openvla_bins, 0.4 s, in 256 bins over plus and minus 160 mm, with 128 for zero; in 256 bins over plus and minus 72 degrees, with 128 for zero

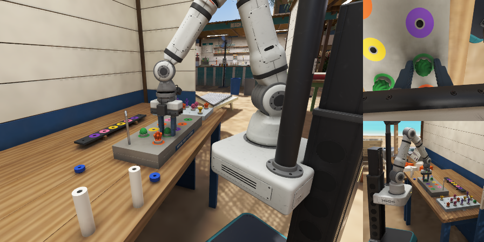R -53 42 690, 2 95 31, 92 10 -38, 37. Base. Camera 314, -2 -95 -31

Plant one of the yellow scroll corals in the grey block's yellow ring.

128 121 126 128 128 128 100 128 128 128
